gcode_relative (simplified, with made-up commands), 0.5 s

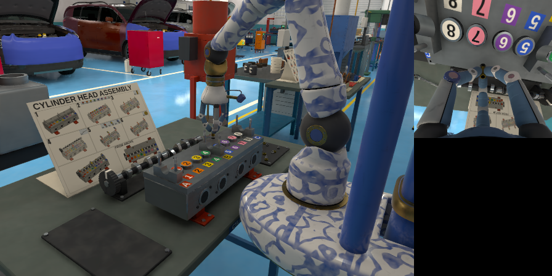R 436 -105 161, 0 0 -100, 32 95 0, 7, tips 0 -11 146, 9 5 146, -11 6 146. Base. Camera -86 712 507, 52 -77 -37, -82 -57 2

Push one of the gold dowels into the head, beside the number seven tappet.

G91 G1 X-0.6 Y-0.1 Z-11.1 A0.0 B0.0 C0.0 S0.0
M100 (thumb) 0.0 1.0 -0.5
M100 (index) -1.0 -0.5 -1.0
M100 (middle) 1.9 -0.7 -1.5
